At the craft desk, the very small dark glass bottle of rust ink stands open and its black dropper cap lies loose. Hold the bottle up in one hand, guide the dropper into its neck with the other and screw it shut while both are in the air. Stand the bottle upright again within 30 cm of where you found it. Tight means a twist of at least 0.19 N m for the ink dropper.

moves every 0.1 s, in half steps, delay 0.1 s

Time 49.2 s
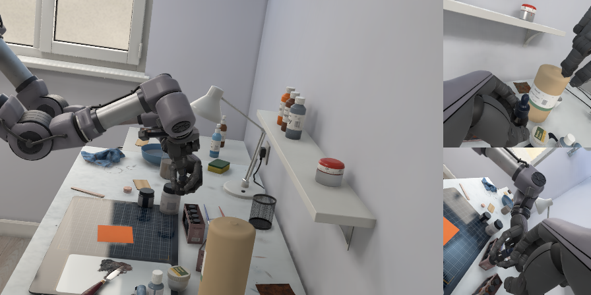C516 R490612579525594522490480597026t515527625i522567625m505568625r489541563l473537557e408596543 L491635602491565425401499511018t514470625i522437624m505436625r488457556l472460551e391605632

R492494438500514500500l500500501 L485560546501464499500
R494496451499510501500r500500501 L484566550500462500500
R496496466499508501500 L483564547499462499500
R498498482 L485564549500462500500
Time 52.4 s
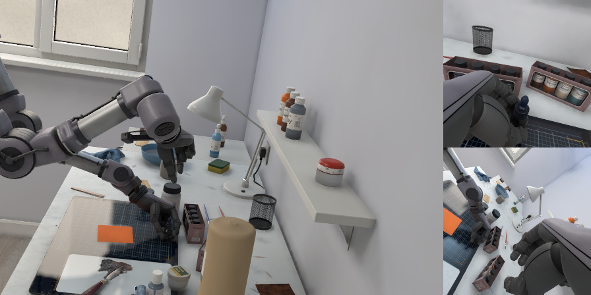C516 R488611562527595518503480598026t515527625i522567625m505568625r489540566l473537559e404602532 L486682626536571439414500449018t513470625i522438624m505435625r488457556l472460551e373618631

L501506501500500508500
L500508500
L499500499500500500500
hold
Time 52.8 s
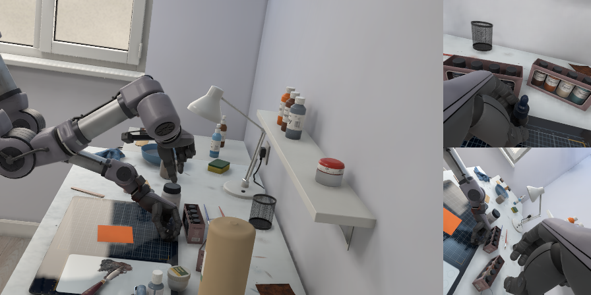C516 R488611562527595518503480598026t515527625i522567625m505568625r489540566l473537559e404602532 L487682626532572439414495449018t514470625i522438624m505435625r488457556l472460551e375617631

hold
hold
hold
hold
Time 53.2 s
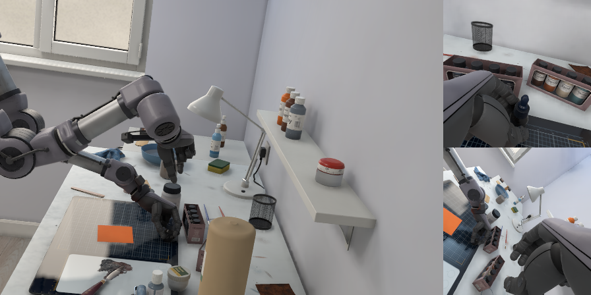C516 R488611562527595518503480598026t515527625i522567625m505568625r489540566l473537559e404602532 L486682626533572439414496449018t514470625i522438625m505435625r488457556l472460551e374617631

Lt504469487i499514495m500516493
Lt501489497i500505499m500506498
Lt500501500i500499500m500500501
Lm500499500
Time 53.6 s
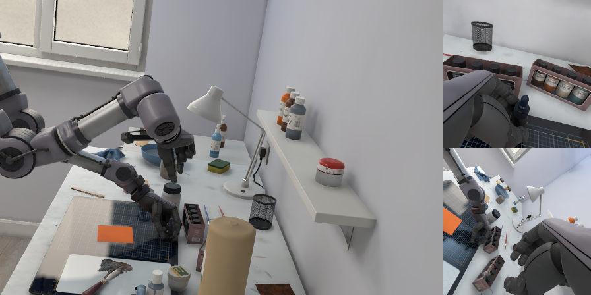C516 R488611562527595518503480598026t515527625i522567625m505568625r489540566l473537559e404602532 L486682626533572439414496449019t514471625i522437625m505435625r488457556l472460551e374617631

Li500499500
Lt500499500i500499500m500499499
Lt500502500i500497500m500497500
Lt501507499i501493500m500493500r500501503l500501502
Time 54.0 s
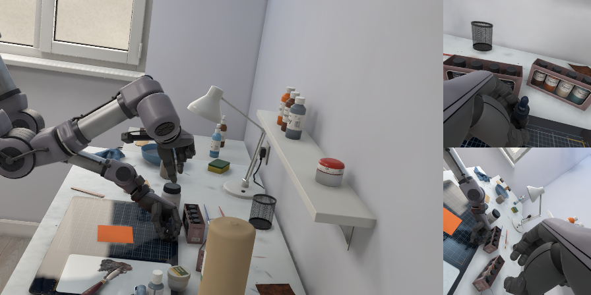C516 R488611562527595518503480598026t515527625i522567625m505568625r489540566l473537559e404602532 L486682626532572439414496449023t513473625i522436625m505433625r488457556l472460551e374617631

Lt501510499i501490500m500490500r500502506l500501504
Li501490501r500502508l500501504
Lt501504500i500495501m500497500l500501505
Li500499500m500501500r500500504l500501504
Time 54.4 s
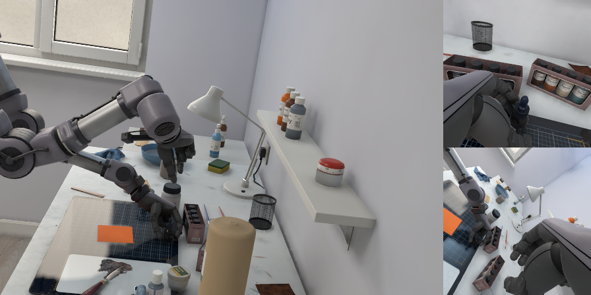C516 R488611562527595518503480598026t515527625i522567625m505568625r489540566l473537559e404602532 L486682626532572439414496449042t514481624i523426625m505424625r489459561l472461554e374617631

L497498503l500501503
L493486513t500499500r500500502l500501502
L487474523
L483458533
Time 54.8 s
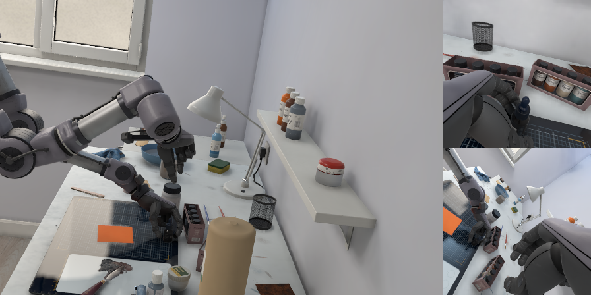C516 R488611562527595518503481598026t515527625i522567625m505568625r489540566l473537559e404602532 L486681627533572439414496449043t515482624i523425625m505425625r489460565l473462559e373618632

L480446536
L483430533
L484418529
L487422526
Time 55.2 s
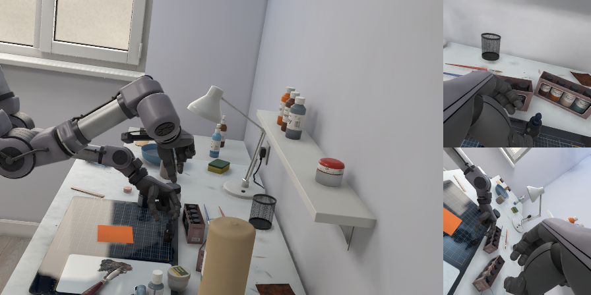C516 R488611562527595518503480598026t515527625i522567625m505568625r489540566l473537559e404602532 L482669634533572439414496449042t515482624i523425625m505425625r489460566l473462559e366622634

L488430522499502501500
L492442517
L493454513
L496476507500500500500
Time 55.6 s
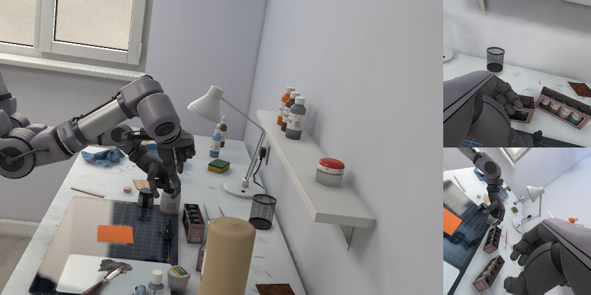C516 R488611562527595518503480598026t515527625i522567625m505568625r489540566l473537559e404602532 L479654639532572438414495449042t515482624i523425625m505425625r489460566l473462559e363623637

L499492501
hold
hold
hold
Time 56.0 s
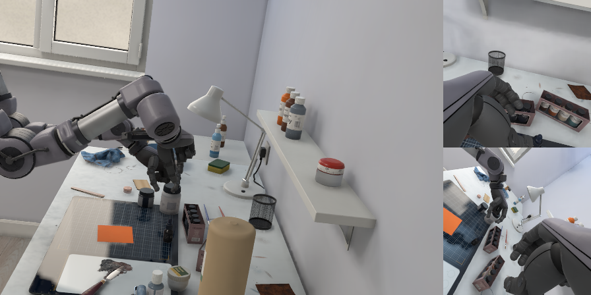C516 R488611562527595518503481598026t515527625i522567625m505568625r489540566l473537559e404602532 L479651640532572439414495449042t515482624i523425625m505425625r489460566l473462559e363624637

hold
hold
hold
hold
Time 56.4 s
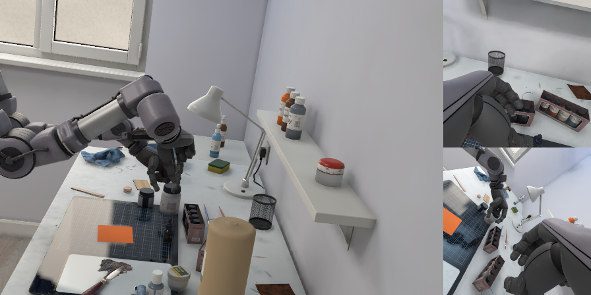C516 R488611562527595518503481598026t515527625i522567625m505568625r489540566l473537559e404602532 L479651640532572438414495449042t515482624i523425625m505425625r489460566l473462559e363624637

hold
hold
hold
hold
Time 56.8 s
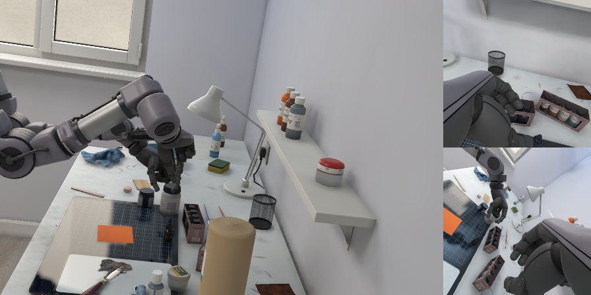C516 R488611562527595518503480598026t515527625i522567625m505568625r489540566l473537559e404602532 L479651640532572438414495449042t515482624i523425625m505425625r489460566l473462559e363624637

done
